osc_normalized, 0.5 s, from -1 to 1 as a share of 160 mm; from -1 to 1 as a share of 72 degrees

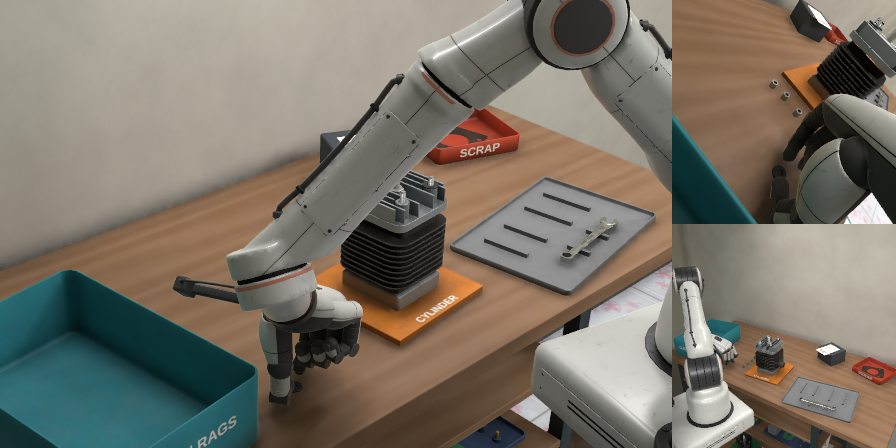R 369 415 7, 1 -1 -100, 67 -74 1, 13, tips 25 43 155, 24 91 157, 9 62 105, -14 57 94, -30 55 84. Base. Camera -661 964 904, 75 -44 -49, -49 -87 2

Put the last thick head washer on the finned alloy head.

[-0.002, 0.000, -0.050, 0.000, 0.000, 0.000, 0.82, 0.000, 0.012, 0.000, 0.003, -0.009, 0.000, 0.000, 0.000, 0.000, 0.000, 0.000, 0.000, 0.000, 0.000, 0.000, 0.000, 0.000, 0.000]
